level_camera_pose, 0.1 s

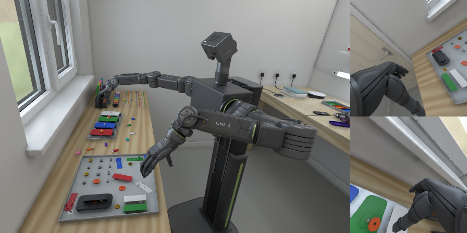R -484 579 1427, 0 100 0, -98 0 18, 55, tips 13 -7 104, 12 83 106, 5 37 63, -8 34 56, -18 33 50. L -23 442 550, 0 100 0, 90 0 43, 81, tips 13 10 103, 18 -89 104, 3 -90 105, -11 -90 102, -24 -88 86. Base. Camera 1525, 3 42 91, 100 -8 0
R379645607500600500402500518055t500500500i500500500m500500500r500500500l500500500 L494611388500600500590500543081t500500500i500500500m500500500r500500500l500500500 B500500500

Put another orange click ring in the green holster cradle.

R385647603500600501404500528038t500513492i500489489
